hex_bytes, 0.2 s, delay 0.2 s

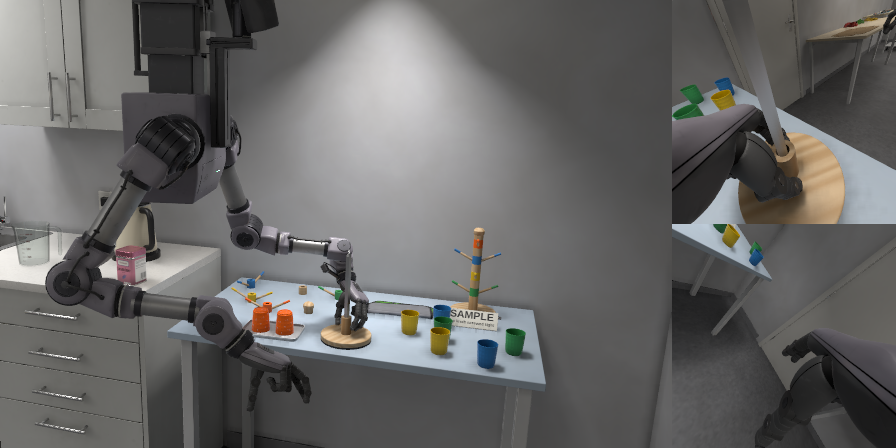R -104 653 1166, 16 97 -18, 98 -13 17, 96, tips 15 -12 123, 26 105 124, 5 106 125, -11 40 66, -27 37 59. L 54 715 1761, -26 91 -33, -76 2 65, 48, tips 15 -15 125, 23 -78 125, 5 -79 125, -11 -40 65, -27 -38 59. Base. Camera 1568, 1 22 98, 100 -3 0

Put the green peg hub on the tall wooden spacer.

8008008008008008000008008008008008008008008008008008008008008008007798496E17D98197707F5800800800800800800800800800800800800800800800800800800
